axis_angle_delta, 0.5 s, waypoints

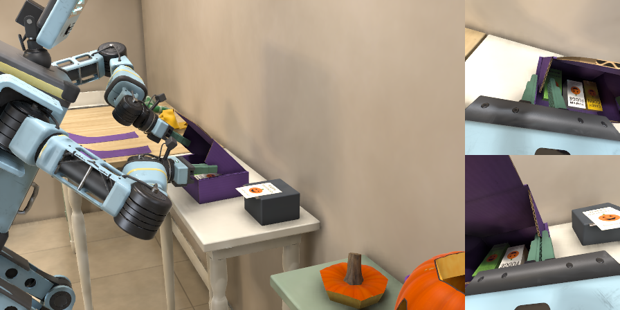R 555 -147 97, 99 3 -12, 3 -100 0, 2. L 541 68 123, 82 1 -57, 2 -100 1, 22. Base. Camera 88 -1473 584, 35 88 -30, 93 -38 -2

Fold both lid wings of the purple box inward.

right position: 0.0 0.0 -0.1; rotation: -0.07 0.89 -0.45 0.4; gripper: 0.0
left position: -2.7 0.2 1.9; rotation: 0.98 0.20 0.01 0.4
base: 0.0 0.0 0.0
